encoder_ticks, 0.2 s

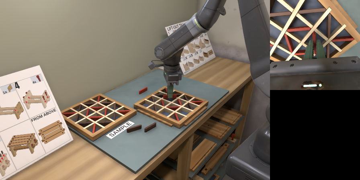R joints -9 39 93 0 48 -43, 528 5 53, -1 0 -100, 78 -62 0, 7. Torso joints 487. Base. Camera -85 767 575, 66 -59 -46, -67 -74 -1
1949,2487,3109,2047,2600,1563,7,487,0,0,2048

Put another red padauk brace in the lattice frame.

1949,2500,3112,2047,2583,1563,0,487,0,0,2048
